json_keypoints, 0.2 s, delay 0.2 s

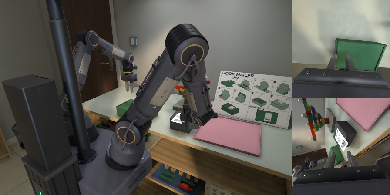R 380 -266 141, 63 58 -52, -38 -35 -86, 37. L 531 208 161, 0 0 -100, -2 -100 0, 28. Base. Camera -378 -575 579, 76 54 -37, 56 -82 -4
{"right": {"points": [304.5, -334.9, 202.7, 391.3, -255.7, 165.1, 369.5, -275.6, 116.3]}, "left": {"points": [530.6, 207.4, 280.6, 530.5, 183.7, 160.6, 531.6, 231.4, 160.7]}, "base": [0.0, 0.0, 0.000]}

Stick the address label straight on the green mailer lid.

{"right": {"points": [306.2, -335.5, 115.7, 397.0, -252.7, 122.3, 390.3, -258.7, 69.0]}, "left": {"points": [531.2, 206.4, 280.8, 531.0, 182.8, 160.8, 532.1, 230.5, 160.9]}, "base": [0.0, 0.2, 0.000]}
